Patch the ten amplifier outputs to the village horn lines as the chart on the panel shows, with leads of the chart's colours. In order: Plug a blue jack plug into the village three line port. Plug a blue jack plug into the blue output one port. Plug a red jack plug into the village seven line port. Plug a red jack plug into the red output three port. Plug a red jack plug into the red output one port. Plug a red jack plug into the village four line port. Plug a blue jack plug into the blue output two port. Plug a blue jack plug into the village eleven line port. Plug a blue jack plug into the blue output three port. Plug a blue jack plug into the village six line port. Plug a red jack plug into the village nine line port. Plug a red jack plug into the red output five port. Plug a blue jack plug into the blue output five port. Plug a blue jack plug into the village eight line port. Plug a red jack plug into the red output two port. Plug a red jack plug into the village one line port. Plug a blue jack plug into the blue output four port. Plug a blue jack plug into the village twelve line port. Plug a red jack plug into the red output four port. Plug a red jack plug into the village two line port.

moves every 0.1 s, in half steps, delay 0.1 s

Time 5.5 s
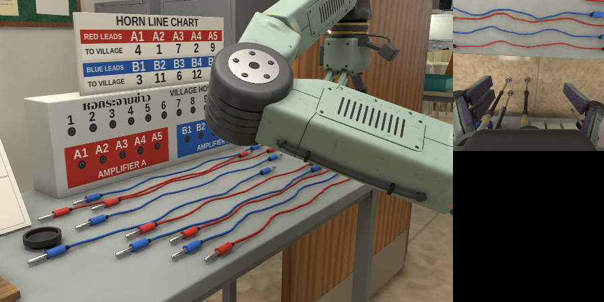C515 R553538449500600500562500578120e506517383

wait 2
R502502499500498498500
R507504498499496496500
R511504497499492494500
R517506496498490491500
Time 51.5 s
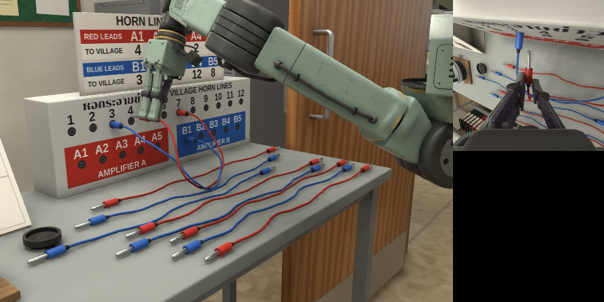C515 R462541489475593472551537577012e507500422

R488564507497518503500
R476576490
R472574481e486530480
R478564482500500500500
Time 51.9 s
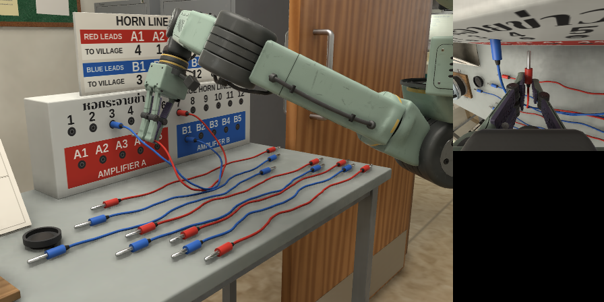C515 R459554490470591473558540571012e504506421

R482546488
R489530493
R495514497
R499504498
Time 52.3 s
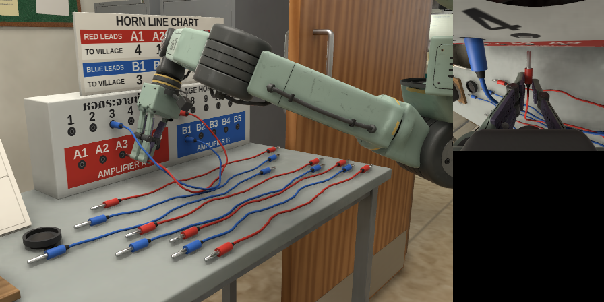C515 R456563487470591473559540570012e502510418

hold
hold
R494498507498502500500
R487496513
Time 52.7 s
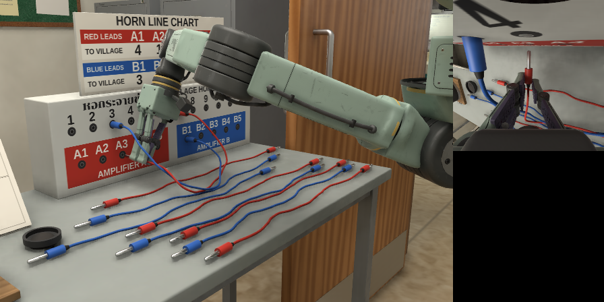C515 R456563487470591473559540570012e502510418

R486498515501502502500
R487500511506504508500
R490500508513510515500
R491500510516512520500
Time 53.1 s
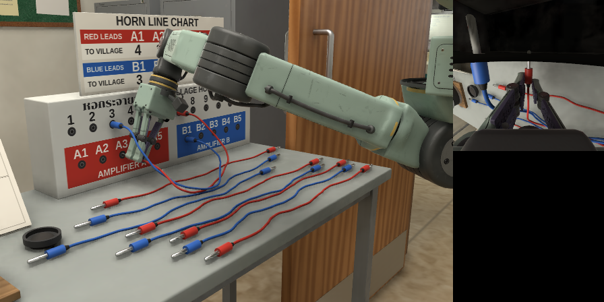C515 R453563489466591475559541570012e502511420

R488500514516510518500
R483498519512508511500
R475498525507506506500e490524506
R475498527505504505500e488526516
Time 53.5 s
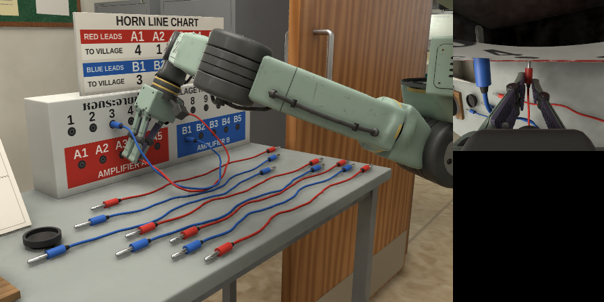C515 R450563491457589484559541570012e502512414

R478500523
hold
hold
R497498505
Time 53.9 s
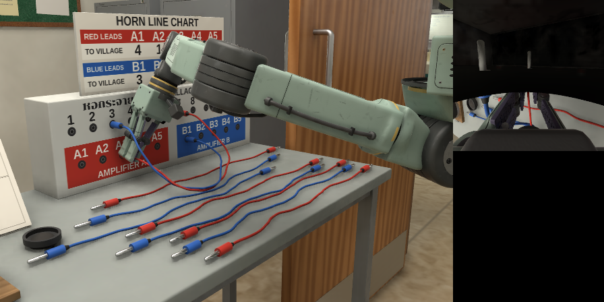C515 R448563493456589484559541570012e501515416

R501500502503502503510
R504498501
hold
hold
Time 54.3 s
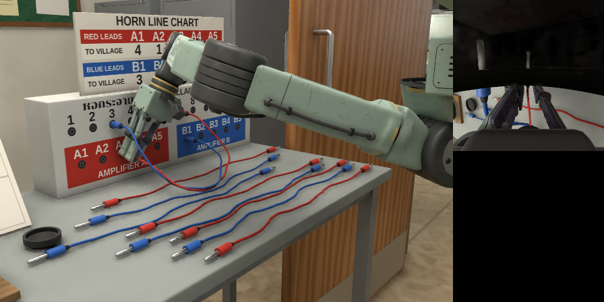C515 R449563494455588486559541570020e501515415

R500498500
R509478504
R520452509
R529430515
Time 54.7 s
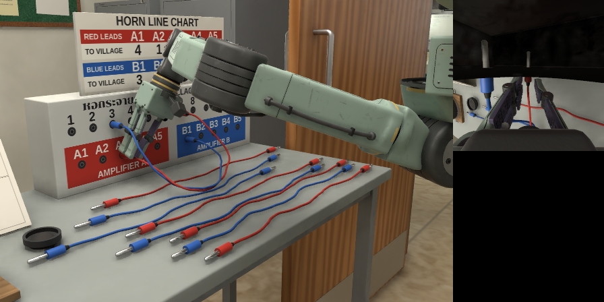C515 R449562494455588486559541570023e501514415

R533422516e516458518
R534424504500492498500e519456515
R532430485501480494500e517464506
R520452468504470491500e511478497
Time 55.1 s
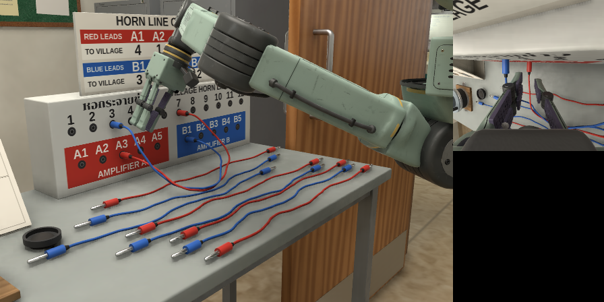C515 R457545496456589485557540572023e504506418

R510472457506464491500
R503486455506462491500
R500490457506460491516
R495492462507460489500
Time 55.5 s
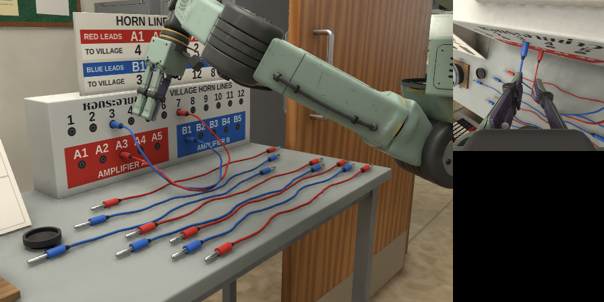C515 R459539488465591480542534584023e506503416

R492494463508460492500
R491494469508462492500e502498492
R489496469508462494500e501498494
R484498472510462494500e501500494
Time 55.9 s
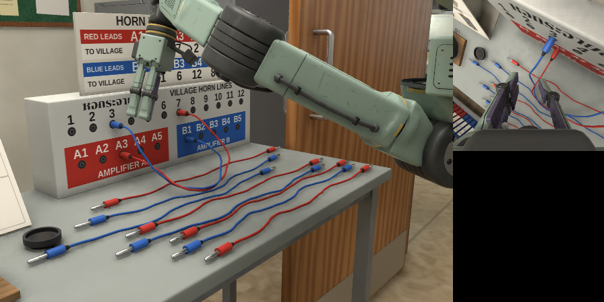C515 R458537480478595477515526595039e506504414

R482500473510460494500
R481500475512460495500
R483504475511462497500
R482510473511462497500
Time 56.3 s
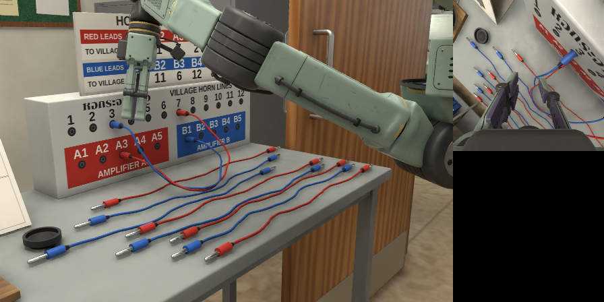C515 R454537475488597480489519598039e506505413

R482516473511462497500
R482524473511462498500e497512477
R482530473510460500500e499516471
R484542473512462501500e498520465
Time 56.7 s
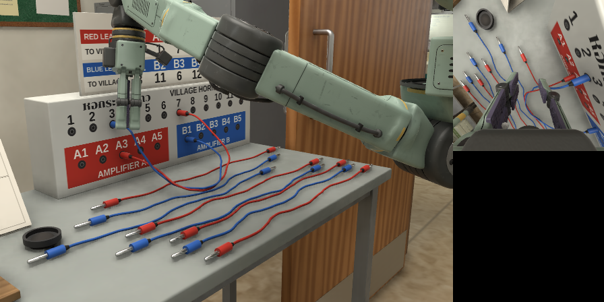C515 R450541469494599485463512592039e505507409

R484552472512462501500
R487566470512462501500
R488576472512464501500
R489578477510472502500e501540455
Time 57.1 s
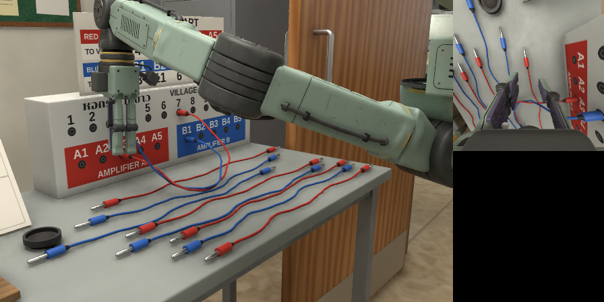C515 R448553463497600492439504579039e505513401

R492572482506480501500e503532464
R498554489504488501500
R499536496
R500516500
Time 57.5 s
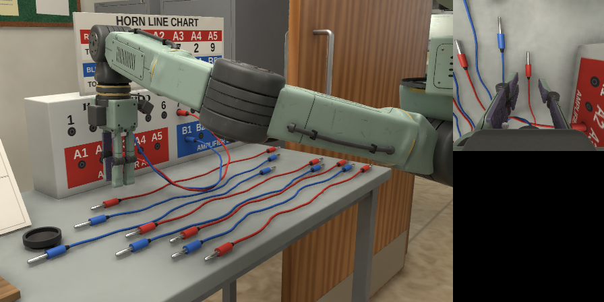C515 R446566460497600496429500570039e505520394

hold
R500500500
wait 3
R502516500500496500483
R501534502500494500500
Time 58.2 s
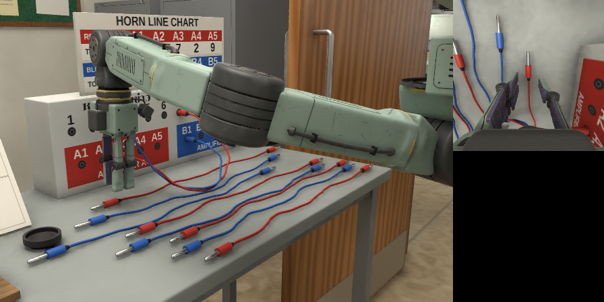C515 R446567460497600496429500570039e505522393

R501546502
R502540500
R500526500
hold
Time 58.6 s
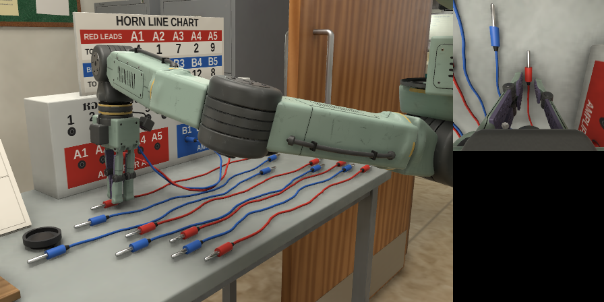C515 R447575460497600496427500568022e504526392

hold
R500500500500500500478
hold
hold
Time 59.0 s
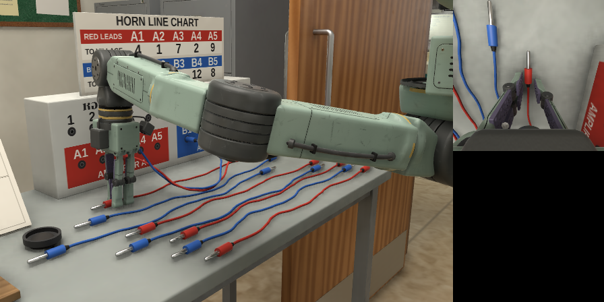C515 R446576460497600496427500568021e504526392

hold
hold
hold
hold
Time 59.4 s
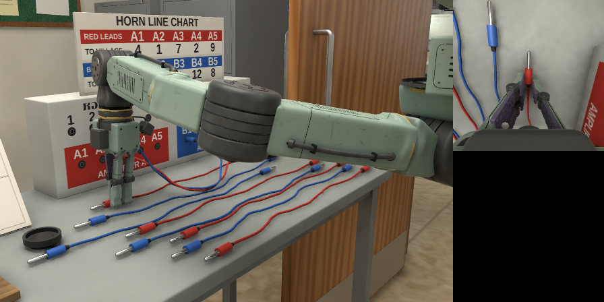C515 R446576460497600496427500568013e504526392

hold
hold
hold
R503476503e503482503
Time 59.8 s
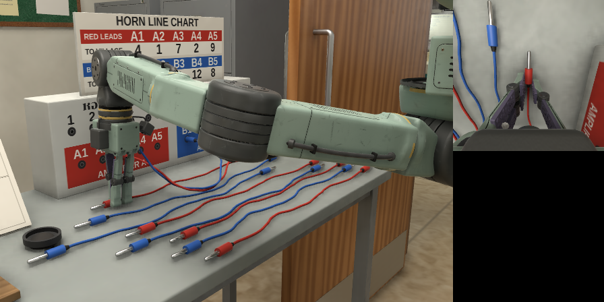C515 R446576460497600496427500568012e504526392

R507448506500504500500e507468506
R504414507500514502500e507456514
R499400506500524500500e505456520
R495396505500534500500e505456524
